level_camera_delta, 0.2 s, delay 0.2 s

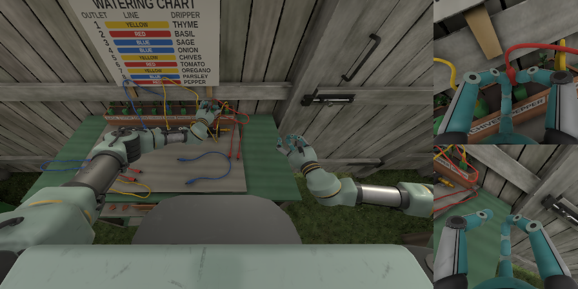R 298 471 383, -10 22 97, 99 1 10, 17, tips 0 -34 147, 8 4 147, -6 3 146. L -39 503 647, 20 11 97, 97 -18 -18, 7, tips 0 25 130, 7 3 132, -2 0 132. Base. Head 0 53. Camera 633, 0 80 60, 100 0 0

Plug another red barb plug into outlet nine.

R500500500500500500499t500500499i499500500m501500499 L500501499500500500514t500485492i473509473m523511473 B500500500 E500500
